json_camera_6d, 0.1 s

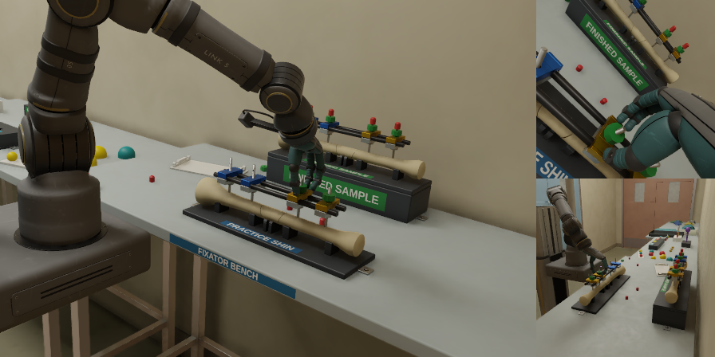R 65 14 962, -7 95 31, 62 -20 76, 33, tips 12 17 104, 20 62 105, 5 62 105. Base. Camera 423, 7 -95 -31
{"arm": {"position": [0.065, 0.014, 0.962], "rotation": [-0.785, -0.240, 0.571, 0.615, -0.204, 0.761], "gripper": 0.033, "thumb": [0.012, 0.017, 0.104], "index": [0.020, 0.062, 0.105], "middle": [0.005, 0.062, 0.105]}, "base": [0.000, 0.000, 0.000]}

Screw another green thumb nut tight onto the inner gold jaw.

{"arm": {"position": [0.061, 0.013, 0.965], "rotation": [-0.845, -0.220, 0.487, 0.529, -0.221, 0.819], "gripper": 0.020, "thumb": [0.013, 0.029, 0.102], "index": [0.019, 0.057, 0.105], "middle": [0.005, 0.057, 0.104]}, "base": [0.000, 0.000, 0.000]}
